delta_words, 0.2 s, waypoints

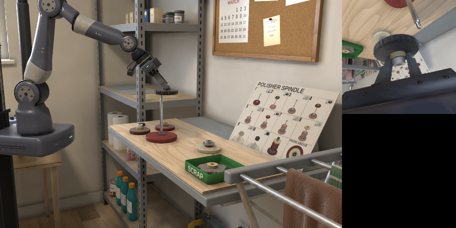R -21 179 1427, 65 76 -3, 4 0 100, 34. Base. Camera 1277, 0 21 98, 100 0 0

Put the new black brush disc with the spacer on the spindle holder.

R left 21 down 2 away 58 ccw 6 close 9 B500500500
